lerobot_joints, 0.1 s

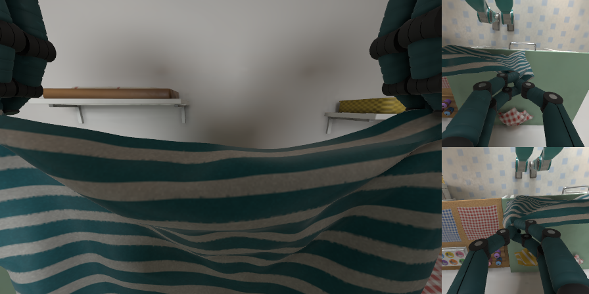R joints 126 74 -95 127 120 -80 -17, 319 -165 1105, 1 1 -100, 0 100 1, 0, tips 0 -6 144, 12 6 146, -12 -1 144. L joints 118 75 -85 128 117 -85 -15, 318 173 1103, 1 1 -100, 0 100 1, 0, tips 0 6 144, 12 -2 146, -12 5 144. Torso joints 487. Base. Head 0 14. Camera 202 0 1094, 97 0 -25, 0 -100 0
{"right_j1.pos": 126.4, "right_j2.pos": 74.0, "right_j3.pos": -94.8, "right_j4.pos": 127.1, "right_j5.pos": 120.1, "right_j6.pos": -79.5, "right_j7.pos": -17.3, "right_grip.pos": 0, "right_thumb_x.pos": 0.0, "right_thumb_y.pos": -5.8, "right_thumb_z.pos": 144.2, "right_index_x.pos": 11.5, "right_index_y.pos": 5.7, "right_index_z.pos": 145.7, "right_middle_x.pos": -11.5, "right_middle_y.pos": -1.4, "right_middle_z.pos": 143.7, "left_j1.pos": 118.2, "left_j2.pos": 75.2, "left_j3.pos": -85.2, "left_j4.pos": 127.9, "left_j5.pos": 117.5, "left_j6.pos": -84.5, "left_j7.pos": -14.9, "left_grip.pos": 0, "left_thumb_x.pos": 0.0, "left_thumb_y.pos": 6.4, "left_thumb_z.pos": 143.8, "left_index_x.pos": 11.5, "left_index_y.pos": -2.3, "left_index_z.pos": 145.9, "left_middle_x.pos": -11.5, "left_middle_y.pos": 5.5, "left_middle_z.pos": 143.7, "t1.pos": 487.0, "forward.pos": 0.0, "left.pos": 0.0, "turn_left.pos": 0.0, "pan.pos": -0.1, "tilt.pos": 14.4}

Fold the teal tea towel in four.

{"right_j1.pos": 125.5, "right_j2.pos": 72.7, "right_j3.pos": -96.9, "right_j4.pos": 125.5, "right_j5.pos": 118.6, "right_j6.pos": -77.9, "right_j7.pos": -18.8, "right_grip.pos": 0, "right_thumb_x.pos": 0.0, "right_thumb_y.pos": 13.2, "right_thumb_z.pos": 133.4, "right_index_x.pos": 11.5, "right_index_y.pos": -10.4, "right_index_z.pos": 138.3, "right_middle_x.pos": -11.5, "right_middle_y.pos": -11.9, "right_middle_z.pos": 137.8, "left_j1.pos": 116.4, "left_j2.pos": 74.1, "left_j3.pos": -86.1, "left_j4.pos": 126.3, "left_j5.pos": 115.5, "left_j6.pos": -83.6, "left_j7.pos": -16.1, "left_grip.pos": 0, "left_thumb_x.pos": 0.0, "left_thumb_y.pos": -11.3, "left_thumb_z.pos": 133.8, "left_index_x.pos": 11.5, "left_index_y.pos": 13.5, "left_index_z.pos": 137.9, "left_middle_x.pos": -11.5, "left_middle_y.pos": 15.9, "left_middle_z.pos": 137.4, "t1.pos": 487.7, "forward.pos": 0.1, "left.pos": 0.2, "turn_left.pos": 0.0, "pan.pos": -0.1, "tilt.pos": 14.5}
